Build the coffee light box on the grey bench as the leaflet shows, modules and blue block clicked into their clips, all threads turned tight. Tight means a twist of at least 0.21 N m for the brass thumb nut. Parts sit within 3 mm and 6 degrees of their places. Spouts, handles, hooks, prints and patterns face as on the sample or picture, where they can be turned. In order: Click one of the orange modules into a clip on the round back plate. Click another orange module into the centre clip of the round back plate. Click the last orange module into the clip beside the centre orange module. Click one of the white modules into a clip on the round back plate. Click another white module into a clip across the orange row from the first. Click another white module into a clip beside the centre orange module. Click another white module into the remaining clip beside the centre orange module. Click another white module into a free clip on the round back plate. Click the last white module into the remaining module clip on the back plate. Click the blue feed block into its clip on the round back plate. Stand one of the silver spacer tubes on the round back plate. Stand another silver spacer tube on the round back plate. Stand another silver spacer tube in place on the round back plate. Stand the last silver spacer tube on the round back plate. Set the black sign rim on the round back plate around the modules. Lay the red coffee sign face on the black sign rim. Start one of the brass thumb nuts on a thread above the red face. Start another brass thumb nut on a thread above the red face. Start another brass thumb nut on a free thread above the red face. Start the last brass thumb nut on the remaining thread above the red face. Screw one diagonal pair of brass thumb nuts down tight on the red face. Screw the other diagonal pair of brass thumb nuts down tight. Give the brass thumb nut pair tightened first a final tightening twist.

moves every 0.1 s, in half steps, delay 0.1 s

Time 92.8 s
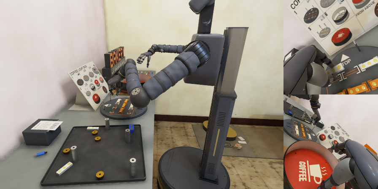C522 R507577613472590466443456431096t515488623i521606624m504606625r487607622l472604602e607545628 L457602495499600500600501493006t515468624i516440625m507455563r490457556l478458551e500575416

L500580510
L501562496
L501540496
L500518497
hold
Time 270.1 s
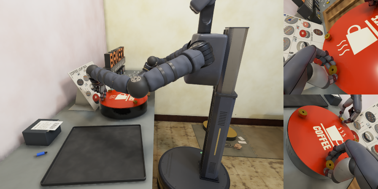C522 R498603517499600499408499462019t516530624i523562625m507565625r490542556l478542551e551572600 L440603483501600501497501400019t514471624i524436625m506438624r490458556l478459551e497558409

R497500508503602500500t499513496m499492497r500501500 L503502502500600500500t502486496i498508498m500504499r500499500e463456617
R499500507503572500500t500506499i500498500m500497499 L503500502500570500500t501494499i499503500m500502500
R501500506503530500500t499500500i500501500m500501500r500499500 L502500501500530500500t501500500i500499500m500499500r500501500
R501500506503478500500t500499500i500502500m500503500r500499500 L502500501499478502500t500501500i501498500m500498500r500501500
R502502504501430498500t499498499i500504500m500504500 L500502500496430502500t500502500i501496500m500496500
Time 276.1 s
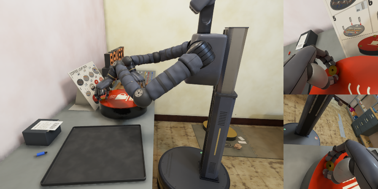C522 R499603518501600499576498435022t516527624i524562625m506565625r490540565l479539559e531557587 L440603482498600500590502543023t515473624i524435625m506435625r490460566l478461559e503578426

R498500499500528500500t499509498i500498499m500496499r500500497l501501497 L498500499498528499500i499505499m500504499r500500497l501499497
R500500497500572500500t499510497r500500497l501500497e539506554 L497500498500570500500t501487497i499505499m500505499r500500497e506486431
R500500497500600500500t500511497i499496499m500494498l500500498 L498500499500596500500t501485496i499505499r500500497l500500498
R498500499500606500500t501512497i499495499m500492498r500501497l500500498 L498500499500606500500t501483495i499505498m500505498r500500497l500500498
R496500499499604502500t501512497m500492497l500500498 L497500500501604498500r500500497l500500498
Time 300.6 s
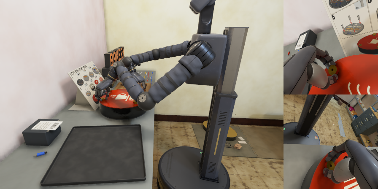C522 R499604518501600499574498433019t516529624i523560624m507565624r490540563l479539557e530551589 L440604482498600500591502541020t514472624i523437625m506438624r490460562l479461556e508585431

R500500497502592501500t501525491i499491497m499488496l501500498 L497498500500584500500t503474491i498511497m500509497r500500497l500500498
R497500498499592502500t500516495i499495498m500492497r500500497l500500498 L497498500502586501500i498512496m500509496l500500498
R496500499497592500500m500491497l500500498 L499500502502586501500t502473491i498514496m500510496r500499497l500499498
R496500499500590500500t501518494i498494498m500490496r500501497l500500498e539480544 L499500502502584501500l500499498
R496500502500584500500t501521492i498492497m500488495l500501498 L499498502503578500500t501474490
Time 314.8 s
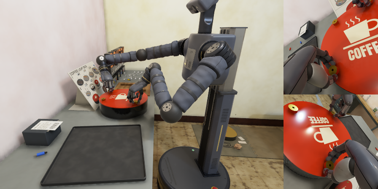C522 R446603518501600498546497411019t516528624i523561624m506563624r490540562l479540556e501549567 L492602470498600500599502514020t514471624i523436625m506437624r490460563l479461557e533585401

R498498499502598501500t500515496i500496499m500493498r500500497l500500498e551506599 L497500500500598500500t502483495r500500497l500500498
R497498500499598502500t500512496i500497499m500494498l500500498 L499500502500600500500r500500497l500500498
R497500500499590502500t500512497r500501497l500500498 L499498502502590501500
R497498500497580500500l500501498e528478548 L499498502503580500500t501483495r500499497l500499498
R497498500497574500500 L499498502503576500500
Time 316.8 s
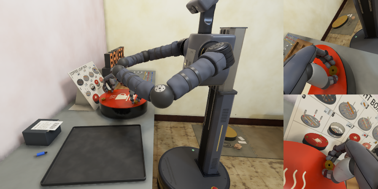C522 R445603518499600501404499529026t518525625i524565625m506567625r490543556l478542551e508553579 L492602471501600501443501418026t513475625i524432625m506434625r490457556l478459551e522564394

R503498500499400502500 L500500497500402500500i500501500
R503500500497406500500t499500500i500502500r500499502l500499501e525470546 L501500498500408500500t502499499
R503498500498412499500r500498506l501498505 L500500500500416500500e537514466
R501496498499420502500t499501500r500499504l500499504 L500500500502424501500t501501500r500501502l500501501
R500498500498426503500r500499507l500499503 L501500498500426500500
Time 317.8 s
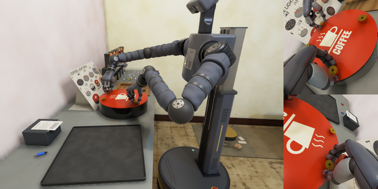C522 R445602518499600499474499404029t516525624i524568625m506568625r490540566l479538558e513548590 L492602470499600501583502444028t514475624i524432625m506432625r490458559l478460555e538573380

R503504500500398500500t499504500i500496500m500496500 L498500499498398499500t501495500i500505500m500505500
R502500501500398500500m500496500 L501500498498398499500t501495500
R502498501500430500500t500499500i500496500m500496500 L503500500497430500500t500498500i499500500m500501500
R500496500502472501500t500503500i499500500m500499500 L500500500497472500500t501493498i499502499m500501499r500500499l501499499
R498498499t500511497i499498499m500497498r500500498l500500498 L500500500t502486496i499505498m500504498r500500497l501499497
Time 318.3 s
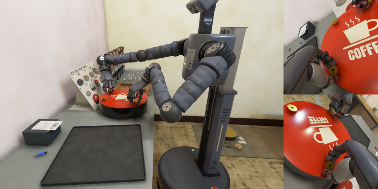C522 R446603518501600497550497413024t516525625i524564625m506564625r490540566l479539560e502550567 L492602470498600500598502519023t514473625i523435625m506436625r490460566l478461559e533584400

Rt500514497i499497499m500496498r500500497l501500497 Lt502484495i500506498m500505497
R500500500500504500500t499508498i500499500m500498499r500500497 L499500502500504500500t502484495i499507498m500505498r500500497l501500497
R500500497500536500500t499509498i500498500m500497499r500500497l501501497 L497500500500536500500r500500497
R500500497502576501500t500510497i500498499m500496498r500500497e538512587 L499500502500576500500t503485496l500500498
R500498497502598501500t500512497i500497499m500495498r500500497l500500498 L499500502500598500500r500500497l500500498
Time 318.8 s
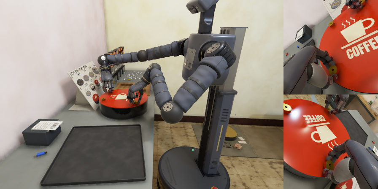C522 R445603518501600499532499405021t515528624i523563625m506564625r490540562l479540556e503551570 L492603470498600500600502501019t514471624i523436625m506438624r490460561l479460555e533584398

R498500499500602500500t502514497i500496499m500494498r500500497l500500498 L499500502500604500500l500500498
R498498499497592500500t502515496i499495499l500500498 L499498502501594498500m500503499r500499497l500499498
R498498499497582500500t502513497i499496499r500501497l500501498e531484551 L500498503503582500500
R498500499499578502500t502513496l500501498 L500500503503578500500
R497498500499576502500t502514495i499495498e515498520 L500500503502576501500r500499499l500499499
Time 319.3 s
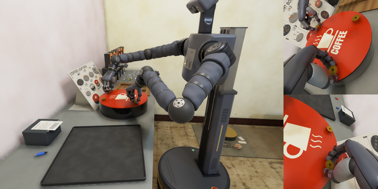C522 R445603517499600499449499414020t516529624i523563625m506564625r490541558l479540553e515550591 L492603470499600501564501423019t514471624i523436625m506438624r490459558l479459552e538572379

R499500502498576499500t502517495i499493498m500491497r500501499l500501499 L502500504502576501500e479464494
R499500502500580500500 L503500502500578500500
R497498500500584500500 L503500502500584497500r499499499
R497500500500590500500t502516496r499501499 L503500502500590497500
R498500503500596500500 L503500502500596500500
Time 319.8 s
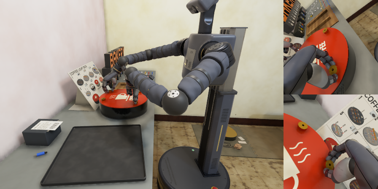C522 R445603517499600500404499473019t516529624i523562625m506564625r490542556l478542551e516552592 L492603470500600501494501400019t515471624i523436625m506438624r490458557l478459551e532564380

R498500503500600500500e464518436 L506500502500600500500
R499500504500604500500 L506500502500602500500
R499500504503594500500t501510497i500496499m500495498r500501500 L506500502500596500500t501489497i500505498m500503499e451474571
R500500503503560500500t500503500i500499500m500499500r500501500 L506500502498562499500t500497500i500501500m500501500
R502500504500516500500t500499500i500501500m500501500r500499500 L504500501498516499500t500501500i500499500m500499500
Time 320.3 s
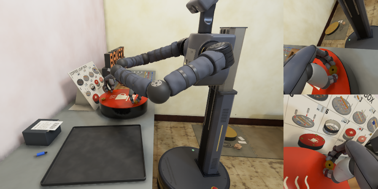C522 R445603517499600501418498558020t516528624i524562625m507563625r490543556l478542551e507557574 L492603471501600502419502442020t515472624i523436625m506438624r490458556l478458551e519560397

R503500502500460500500t500499500i500503500m500503500r500499500 L506500499497460500500t500502500i500497500m500497500
R502500501501416498500t500498500i500504500m500504500e528480571 L503500500497416500500t500502499i500497500m500496500
R503500500501398498500t499499499 L501500498498398499500
R501498498500396500500 L501500498500396500500e553506424
R501500498497402500500i500501500m500501500r500499502l500499501 L500500497500402500500
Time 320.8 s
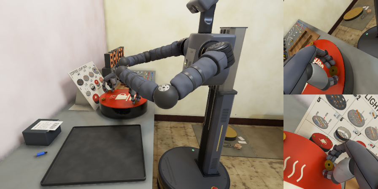C522 R445603518499600501400499505027t516525624i524566625m507568625r490542556l478542551e511555584 L492603471501600501464501407027t514475624i523433625m506434624r490458556l478458551e524561388

R503498500497408500500t499500500i500502500r500497503l500499504e522464546 L500500497500410500500t500499500
R503498500497414500500r500499506l500499503 L501500498502418501500e538522471
R500498500497420500500r500500504l501499505 L500500500502424501500e537544489
R498498499499424502500r500500503 L500500500500424500500m500499500r500501502l500501502
R500498500499426502500r500500502l501499504 L500500500500426500500i500499500m500498500r500500504
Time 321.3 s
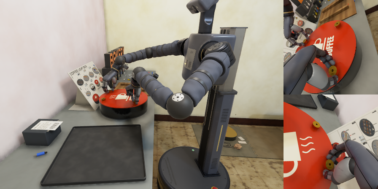C522 R445603518500600500428500430029t515525624i524568625m507568625r490540562l478540556e516548594 L492603471499600501543501410026t514475624i523433625m506434624r490458556l478459551e536566377

R500498500497426500500r500500502 L498500499500426500500t500501501m500498501r500501503l501502505
R500500500499424502500r500500502 L498500499500424500500
R501500498500414500500r500500502l500500501 L500500500500414500500r500500502
R500500500500404500500t500504500i500497500m500496500 L501500498498404499500t501495500i500503500m500503500r500501506l500500504
R500500500500400500500i500496500m500495500 L500502497498400499500t501494500m500505500
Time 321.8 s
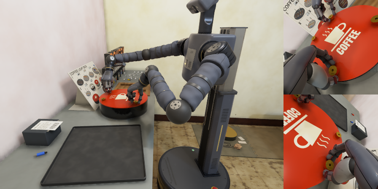C522 R445603517500600499497499400029t515525624i524568625m507568625r490540565l479539559e511551585 L492602470499600501594502465029t514476625i523432625m506432625r490459561l479461557e537575384

R502500501500404500500t500504500m500495500 L500502500497404500500t500494500i500503500
R501498498500440500500t499500500m500499500 L502500501497440500500t501499499i500503500m500503500
R501498498502478501500t499507499m500498499l500500499 Lt502494498i500501500m500501499
R500500500502496501500t499514497i499496499m499495498r500500498l501500497 Lt503487497i500503499m500504498r500499498l501500498
R500500500t500518495i499494498m499493497r500500497 L500500500500500500500t502486497i500503499m500504498r500500497
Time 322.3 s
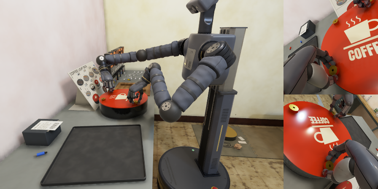C522 R446603518501600498550498414023t517526625i524564625m507564625r490540565l478539559e502550566 L492602470498600500598502519022t514473624i523435625m506436625r490460566l478461560e532584401

Rm499492497r500500497l501501497 Li499504499r500500497l501500497
R500500497502508501500t500518495i500494499m500490497r500500497l501500497 L498500499500506500500t501486496i499505499m500506498r500500497
R500500497502544501500r500500497l500500498e520502555 L498500499498544499500t501484496i499506499m500507498r500500497l501500497
R498500499502582501500i499495499r500500497l500500498 L497500500498582499500t502482495i499507498m500507497r500500497
R498500499500598500500m500491496r500501497l500500498 L497500500500598500500i499506498r500500497l500500498
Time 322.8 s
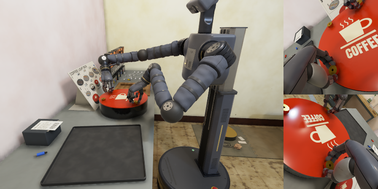C522 R446603518500600499529499404019t517529625i524561625m506564626r490540561l479539555e503550571 L492603470499600500600501497020t514472624i523436625m506436625r490460561l479461555e533582397

R497500500499598502500e548498584 L499500502502598501500t501482495r500499497l500500498
R497500500499590502500r500501498l500501498 L499500502502590501500l500500498
R497500500497580500500 L499500502503580500500
R497500500498574499500 L499500502503574500500t501483495r500499498l500499498
R497500500500574500500r500501499l500501499 L499500502503574500500e488456480
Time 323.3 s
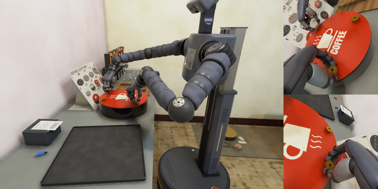C522 R446603517499600499448498415019t516529625i523562625m507564625r490541557l479541552e515549592 L492603470499600501564501423020t514471624i523436625m506436625r490459558l479460553e537571379

R496500502500574500500 L499500502500574500500
R498500503500576500500 L500500503500574500500r499498499l500499499
R498500503500584500500t501515495i499496498r499501499 L500500503500582500500
R498500503500590500500t500512497i499496499m499491497 L500500503500588500500
R496500505500596500500t501513496m499490496r499502499 L502500504500594500500
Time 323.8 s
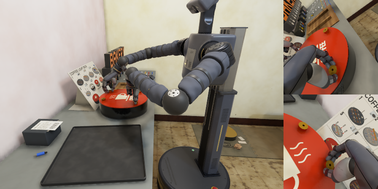C522 R445603517499600500404499473019t516529624i523562625m507565626r490542556l478541551e515549592 L492603470500600501496501400020t514471624i523436625m506436625r490457556l478459551e532563379

R496500505500602500500t500511497m499491497 L503500502500602500500
R499500504500604500500m500492497 L503500502500604500500
R501500506500596500500t500509498i500497499m500495498 L505500504498598499500t500487496i500505498m500506498e449474574
R502500504501564498500t500503499i500499499m500498499 L505500504498564499500t500496499i500502500m500502500
R502500504503520500500t500500499i500501500m500501500r500499500 L503500502498522499500t500501500i500499500m500499500
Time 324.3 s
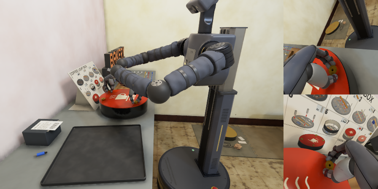C522 R444603517498600500419499559020t517528625i523562625m507564625r489543556l478541551e506555575 L492603471501600502419502441021t514472624i524436625m506436625r490457556l478459551e519559396

R503500502503464500500t500499500i500503500m500503500e511488532 L503500502498466499500t500501500i499497500m500497500
R502500501500418500500t500498500i500504500m500504500 L502500501497418500500t500502500i500496500m500496500
R503500500498398499500t499498500i500504500m500504500 L503500500497400500500i500497500e548508421
R503498500500394500500 L501500498500398500500i500500501m500499500
R503498500499400502500r500499502l500499502e534474560 L500500497501404498500i500501500
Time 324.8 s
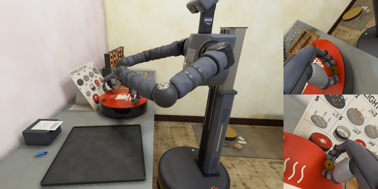C522 R445603518499600501400499508028t517524625i523567625m507568625r490542556l478541551e510553583 L492603471500600501462501407028t514476625i524432625m506432625r490457556l478459551e524560388

R502498497499408502500t499500500i500501501r500498506l501498505e522464543 L501500498500410500500
R501498498497414500500t498500500l500499504 L503500500500418500500r500501501l500500501e538518469
R502498501497420500500i500501500 L503502500502424501500i500499500m500499500r500502504l500501503e539550490
R500498500499426502500t499501500r500500502l500500502 L498500499500426500500r500501503l501503504e536564506
R498496499499428502500r500500502 L498500499500428500500i500499500r500501502
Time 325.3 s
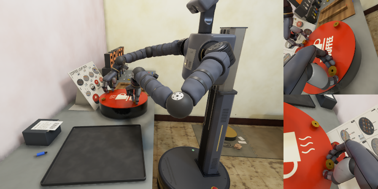C522 R445603518499600500426499433030t515524624i523568625m507569625r490540562l478540555e516546594 L492603471499600501541502409028t514476625i523433625m506432625r490459558l478459553e535565377

R501498498497426500500r500500502 L498500499500426500500r500500502l501501502
R501500498498424499500r500500502l501500502 L500500500500424500500i500499500l501500502
R500500500500414500500r500500502 L500502500498416499500r500500502
R500500500499402502500t500504500i500498500m500496500r500500502l501499502 L500502497498404499500t501495500i500502501m500502501r500501506l500500504
R503500500500396500500t500505500i500496500m500495500 L500500497497396500500t501494500i500503501m500504501
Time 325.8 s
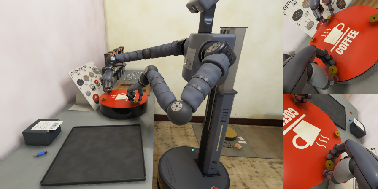C522 R445603518500600499493499400029t515525624i523569625m507569625r490540565l479540558e511549586 L492603470499600501592501462029t514475625i523432625m506432625r490459562l479461556e538577384

R503500500500400500500t500505500m500495500 L500500500497400500500t500499500i500505500m500505500
R501498498500434500500t499500500i500496500m500499500 L502500501499436502500t500496499i500501499m500501499r500500501
R498498499502474501500t499505499i500500499m500498499 L502500501497476500500t501491498i500503499m500502499r500500498l501499499
Rt499513496i500498499m500496498r500500498l500501498 L501500498498496499500t502484496i499505498m500504498r500500497l501499497
R500500500502500501500t500519494i499495498m499493497r500500497l501500497 Lt502485496r500500497
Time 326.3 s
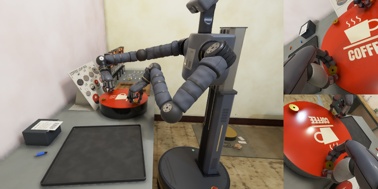C522 R446603518501600498550498414023t517526625i523564624m507565625r490540566l479539559e501549566 L492603470498600500598502520021t514472624i524435625m506436625r490460565l479461559e534586402

Rt500519494m499492497l501500497 Lt502485496i499507498m499505498r500500497l501500497
R500498497500506500500t499518495m499491497r500500497l501501497 L498500499500506500500t502484495r500500497
R500500497502540501500r500500497l501500497 L497500500500540500500r500500497l500500498
R497500498502582501500l500500498 L497500500500578500500m500504498r500500497l500500498e514466422
R497498498500600500500r500501497l500500498e550502601 L499500502500596500500l500499498
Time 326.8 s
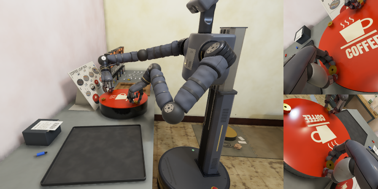C522 R446603518500600499531499405019t517529624i523562624m505564625r490540561l479539555e503550571 L492603470499600500600501499019t514471624i523436625m506437624r490460560l479460555e535584398

R496500499500598500500t498511497i500499500m501494498l500501498 L499500502500596500500r500499497l500499498
R496500499499590502500i500498500r500501497l500501498 L499500502502588501500
R497500500499580502500t498513496m500493497 L499500502503578500500
R497500500499574502500t499515496i499496499m499492497r500501498l500501499 L499498502501572498500i499507498r500499499l500499499
R497500500500574500500t500516495l500501499e515502517 L499500502500572500500
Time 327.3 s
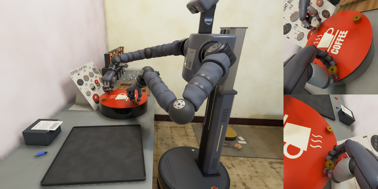C522 R446603517499600499448499414020t515529624i524563624m506565625r490541557l479540552e514548591 L492603470499600501567501425019t514470624i523436625m506437624r490459557l478459552e538573380

R497500500500576500500t501517495i499495499r500501499e512532502 L500500503502572501500
R497500500500578500500r499501499e510556487 L500500503500576500500r500499499
R496500502500590500500m500491496e501564470 L500500503500586500500
R495500503500602500500 L502500504501598498500
R496500505500606500500 L503500502501602498500
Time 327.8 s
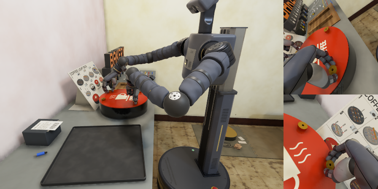C522 R445603517499600499403499476019t515529624i523562625m506564625r490542556l478541551e517558590 L492603470500600501497501400019t515471624i523435625m506437624r490458556l478459551e533565380

R496500505502600501500t501512497i499496499m500493498 L505500504500598500500t501488496i499506498m500503499
R498498506502566501500t500504499i500499499m500498499 L505498504500564500500t500496499i500502500m500501500
R501500506503522500500t500499500i500501500m500501500 L503498502498522499500t500501500i500499500m500499500
R502500504501464498500t500499500i500503500m500503500 L503500502497466500500t500501500i500497500m500497500
R500500503501416498500t500498499i500504500m500504500 L502500501497418500500t500502500i500497500m500497500
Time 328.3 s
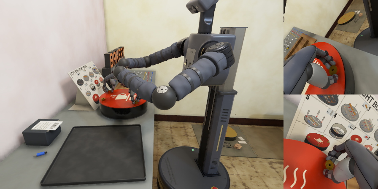C522 R445603517498600500404498529023t515527625i523563625m506565625r489542556l478541551e512564578 L492603471501600502447502415022t515473624i523435625m506437624r490458556l478459551e523564391

R503500502501398498500i500503500e530468568 L503500500498402499500i500498500
R503500500500396500500 L503500500500402500500
R500500500500404500500t499499500r500500501e514464537 L501502498502408501500e543520465
R500500500497414500500i500501500r500498502l500499502 L500500497502418501500
R499498502497418500500r500498506l501498505 L500500497500422500500
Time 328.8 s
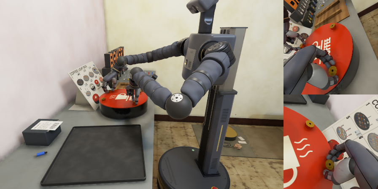C522 R445603517499600500418499443028t515525624i523567625m506568625r490542557l478541551e518556592 L492603471499600501532501405027t515475624i523433625m506434624r490458556l478459551e535567379

R500500503497420500500r500500505l500499504 L500500500500422500500
R500500500497420500500t501500500i500501501r500500503 L500500500500422500500r500500501l500500501
R500500500500416500500r500500502l500500502 L500500500500418500500m500498500r500500503
R500500500502408501500r500500502 L500500497500412500500i500499500m500498501r500501503l501502505
R500500500500402500500t500504500i500495500m500495500r500499504l501499504 L500500497498406499500t500495500i500503500m500503501r500502509l501502508
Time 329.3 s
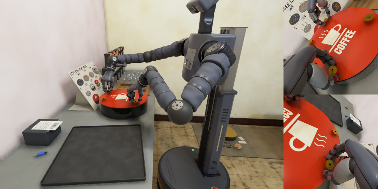C522 R445603518500600499482499402029t515524624i523568626m506568625r490541562l478540556e513555587 L492603471498600501589502454027t515475624i523433625m506433624r490458558l478459552e538575382

R502500501500398500500 L500502500498400499500m500503501
R502498501500410500500i500495500m500495500 L502502501498412499500t501500500m500504500
R500498500500450500500t499500500i500499500m500499500 L502500501497452500500t501498500i500499501m501500500
R500500500t500507499i500497499m500497499r500501499l500500499 L501500498497486500500t501491498i500502500m500503499r500500499l500500499
Rt500514497i499494498m500495498r500500497l501500497 Lt501484496i499505499m500506498r500500497l500500497
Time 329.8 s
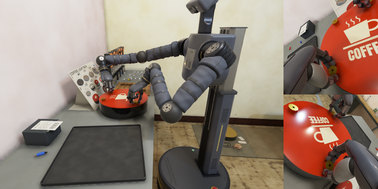C522 R445603518501600498550497414023t516526624i524563626m506564626r490540566l479539560e502552565 L492603470498600500598502519023t515473625i524434626m506436625r490460566l479461560e533585401

Rt500515496m500494497 Lt501489497i500504498m500504498l501500497
R500500500502518501500t500515496i499494498m499492497r500500497l501501497 L498500499498516499500t501489497i499505498m500504498r500500497
R498500499502558501500r500500497l501501497e531512571 L497500500500556500500t501488496m500504498r500500497l501499498
R498500499500592500500t500511497i500495499m500493498 L499500502500588500500t501486496i499505499l500500498
R498500499500600500500t500513497i499494499r500500497l500500498 L500500500500596500500t501484495i499506498m500505498r500500497l500500498
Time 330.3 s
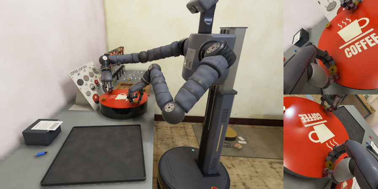C522 R446603518500600499523499403019t515529624i523561625m506564625r490540561l479540555e505554572 L492603470498600500600502492020t515471624i523435625m506437624r490460562l479460556e534583396

R497500500499598502500t501515496i499494498m500492497l500500498 L499500502501594498500t501484495r500500497l500500498
R497500500499590502500t501517495i499493498m499491496r500501497l500500498e538492561 L499500502503588500500i499507498m500506498l500499498
R496500502497582500500l500501498 L499498502503580500500r500499497l500499498
R496500502498580499500t501514496i499495498m499492497r500501498e523510523 L500498503503576500500
R497500500500584500500t501516495i498494498m499491497l500501499e520544501 L500500503502580501500t501485496l500499498e484458485
